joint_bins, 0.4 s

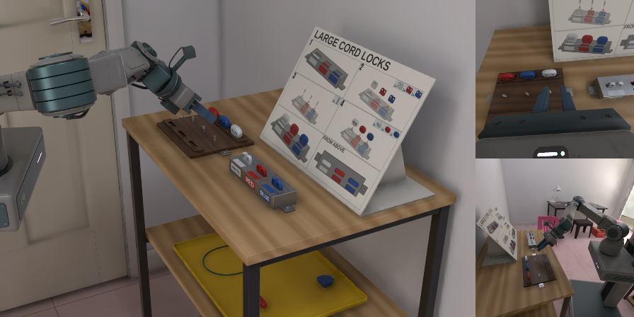R joints 51 72 88 131 56 -58 75, 571 130 939, 67 26 -70, 37 -93 1, 22. Torso joints 502. Camera 521 -1349 1559, 7 89 -44, 100 -8 -1

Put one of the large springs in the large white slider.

79 127 125 133 118 95 171 52 128
